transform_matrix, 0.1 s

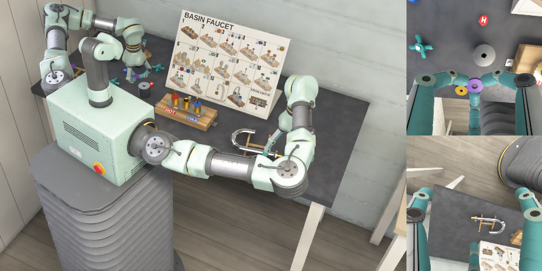R 376 -455 1107, 0 0 -100, 0 100 0, 142, tips 0 -82 147, 71 41 147, -71 41 147. L 467 301 946, 0 1 -100, 73 -69 0, 21, tips 0 20 132, 16 -8 132, -16 -8 132. Base. Camera -656 -847 2205, 58 41 -71, 60 -80 3
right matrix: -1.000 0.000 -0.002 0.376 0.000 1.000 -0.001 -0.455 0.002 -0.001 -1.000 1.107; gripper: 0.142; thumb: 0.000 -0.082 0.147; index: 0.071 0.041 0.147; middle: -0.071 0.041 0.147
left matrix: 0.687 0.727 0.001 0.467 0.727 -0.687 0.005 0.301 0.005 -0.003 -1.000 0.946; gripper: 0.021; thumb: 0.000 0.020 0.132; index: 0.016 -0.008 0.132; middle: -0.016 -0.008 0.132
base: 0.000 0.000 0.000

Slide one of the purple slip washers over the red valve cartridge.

right matrix: -1.000 0.000 -0.001 0.376 0.000 1.000 -0.001 -0.455 0.001 -0.001 -1.000 1.107
left matrix: 0.674 0.739 0.001 0.483 0.739 -0.674 -0.003 0.225 -0.001 0.003 -1.000 0.961; gripper: 0.007; thumb: 0.000 0.017 0.131; index: 0.011 -0.005 0.128; middle: -0.011 -0.007 0.129
